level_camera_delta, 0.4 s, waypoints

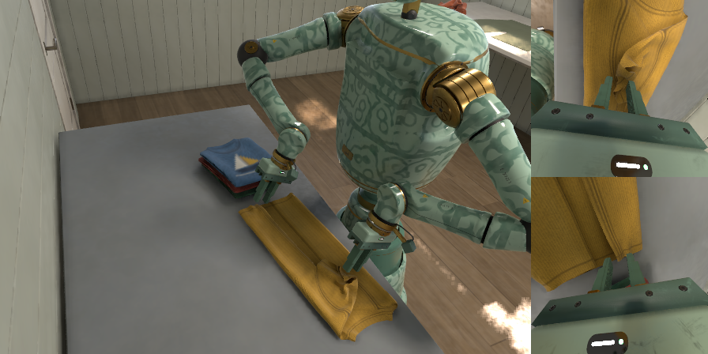R 28 800 952, -40 89 -23, -78 -46 -43, 26. L 257 793 694, -37 91 -21, -79 -42 -44, 26. Base. Camera 1641, 3 60 80, 100 -5 0

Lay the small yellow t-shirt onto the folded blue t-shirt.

R525490515508507485503 L510490515509505483503 B500500500
